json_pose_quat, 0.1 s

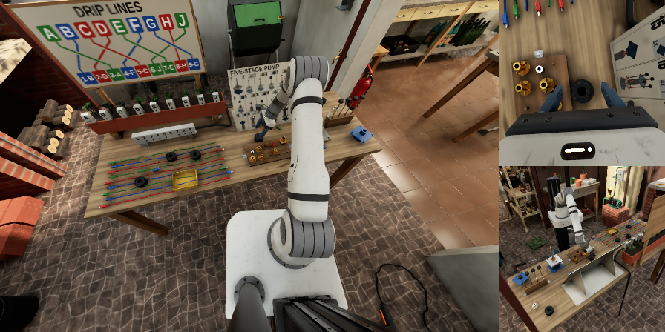R 660 56 69, -7 46 -89, 99 15 0, 74. Base. Camera -8 146 788, 52 -3 -85, -5 -100 0
{"arm": {"position": [0.660, 0.056, 0.069], "rotation": [0.180, -0.634, -0.736, -0.154], "gripper": 0.074}, "base": [0.000, 0.000, 0.000]}

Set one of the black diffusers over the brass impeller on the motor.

{"arm": {"rotation": [0.191, -0.574, -0.784, -0.139]}}
